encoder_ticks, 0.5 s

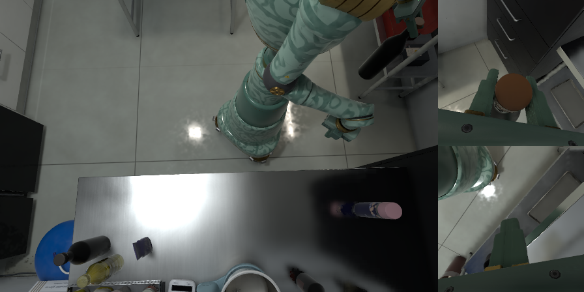R joints -13 0 1 87 25 -88 138, 246 -249 938, -1 -1 -100, 92 -40 0, 0. L joints 36 42 -85 110 8 -58 -90, 416 107 1132, 70 -31 -65, -40 -92 1, 32. Torso joints 682. Base. Camera -108 -599 1849, -5 23 -97, 98 22 0
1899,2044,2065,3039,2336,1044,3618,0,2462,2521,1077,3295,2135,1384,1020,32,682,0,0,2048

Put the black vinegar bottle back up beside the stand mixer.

1898,2043,2064,3041,2335,1044,3619,2,2461,2524,1078,3303,2135,1380,1021,22,683,1,-1,2018
